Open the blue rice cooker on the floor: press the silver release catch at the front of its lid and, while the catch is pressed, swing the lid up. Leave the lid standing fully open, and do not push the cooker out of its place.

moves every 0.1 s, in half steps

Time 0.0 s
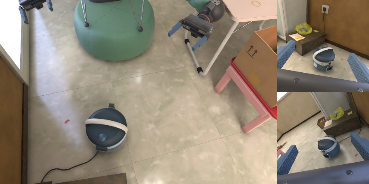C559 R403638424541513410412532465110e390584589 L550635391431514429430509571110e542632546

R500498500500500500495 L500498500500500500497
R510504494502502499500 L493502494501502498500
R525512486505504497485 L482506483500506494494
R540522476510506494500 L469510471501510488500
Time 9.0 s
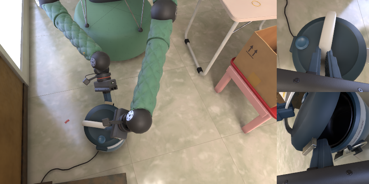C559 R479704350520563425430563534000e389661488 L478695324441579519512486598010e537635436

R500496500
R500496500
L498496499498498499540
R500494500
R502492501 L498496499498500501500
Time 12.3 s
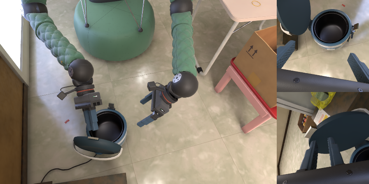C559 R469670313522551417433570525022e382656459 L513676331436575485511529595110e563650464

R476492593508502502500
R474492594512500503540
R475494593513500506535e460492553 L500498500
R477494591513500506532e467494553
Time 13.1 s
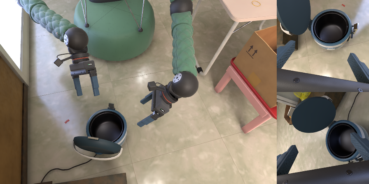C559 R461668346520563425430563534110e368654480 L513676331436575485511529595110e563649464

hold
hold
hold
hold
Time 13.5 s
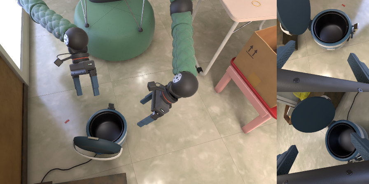C559 R461668346519563425430563535110e368654480 L513676331436575485511529595110e563649464

hold
hold
hold
hold
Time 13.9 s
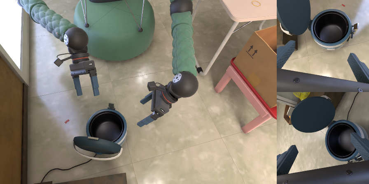C559 R461668346519563425430563535110e368654480 L513676331436575485511529595110e563649464

done
